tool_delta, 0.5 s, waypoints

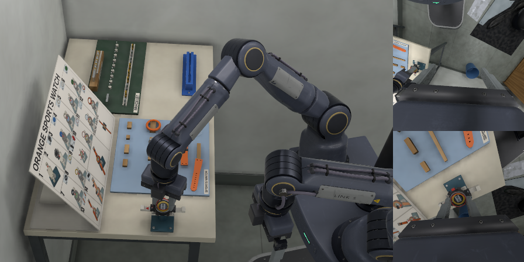R -12 1303 879, 0 100 0, 92 0 -39, 37. L 212 1063 641, 0 100 0, 25 0 -97, 110. Base. Camera 1384, 5 75 66, 100 -6 0

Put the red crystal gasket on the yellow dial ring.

R500500504500500500505 L500500500 B500500501
